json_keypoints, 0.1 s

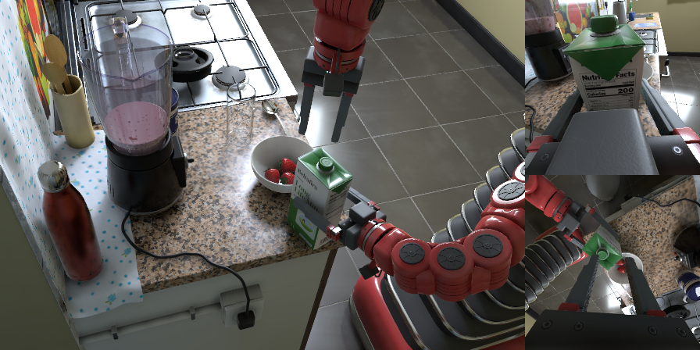R 643 27 303, 0 -1 -100, 84 -54 0, 42. L 608 11 115, 31 -93 -21, -95 -32 0, 80. Camera 948 553 846, -25 -62 -74, -95 30 7
{"right": {"points": [642.6, 27.5, 422.5, 616.5, 43.4, 302.4, 668.8, 10.1, 302.7]}, "left": {"points": [571.4, 122.7, 140.1, 560.9, -4.5, 115.5, 655.8, 27.0, 115.4]}}

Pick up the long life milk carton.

{"right": {"points": [642.5, 27.5, 422.5, 616.4, 43.4, 302.4, 668.7, 10.1, 302.7]}, "left": {"points": [571.8, 122.5, 139.9, 580.3, 1.6, 115.2, 637.3, 20.5, 115.1]}}
